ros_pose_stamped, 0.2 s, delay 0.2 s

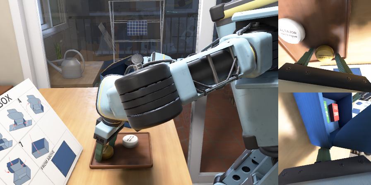R 588 -98 42, 6 76 -64, 5 64 77, 0. L 453 313 24, 26 0 -97, 4 100 1, 72. Base. Camera 87 892 496, 36 -86 -37, -93 -38 -1
right_pose: {position: {x: 0.5879, y: -0.0981, z: 0.0417}, orientation: {x: 0.034, y: 0.906, z: 0.422, w: 0.020}}
right_gripper: {position: 0.0000}
left_pose: {position: {x: 0.4532, y: 0.3133, z: 0.0239}, orientation: {x: 0.021, y: 0.991, z: 0.002, w: 0.131}}
left_gripper: {position: 0.0716}
base: {forward: 0.0000, left: 0.0000, turn_left: 0.000}

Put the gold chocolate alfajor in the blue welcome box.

right_pose: {position: {x: 0.5880, y: -0.0981, z: 0.0416}, orientation: {x: 0.034, y: 0.906, z: 0.421, w: 0.020}}
left_pose: {position: {x: 0.4530, y: 0.3135, z: 0.0232}, orientation: {x: 0.022, y: 0.991, z: 0.001, w: 0.132}}
left_gripper: {position: 0.0678}
